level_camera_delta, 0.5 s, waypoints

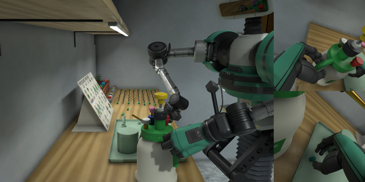R 62 430 930, 1 100 1, -100 0 5, 23, tips 15 28 125, 23 66 125, 6 66 125, -10 40 66, -21 39 59. L 115 295 692, -12 57 81, 95 -17 26, 21, tips 15 -29 124, 24 -65 126, 6 -65 126, -10 -41 66, -22 -39 60. Base. Camera 474, 0 20 98, 100 -1 0

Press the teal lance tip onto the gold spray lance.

R500524500500500500499t500500500i500500500m500500500r500500499l500499499 L500500500500500500499t500500500i500500500m500500500r500500500l500500500 B500500500
